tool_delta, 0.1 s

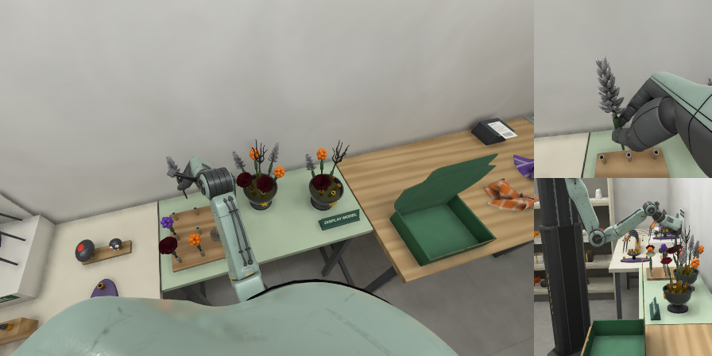R -280 669 483, -65 76 0, 6 5 100, 0, tips 19 42 149, 21 68 151, 8 53 78, -14 50 70. Base. Head 33 53. Camera 936, 0 80 60, 100 0 0

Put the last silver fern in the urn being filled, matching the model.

R489506449500499506500t501509498i501491497m500500500r500500501 B500500500
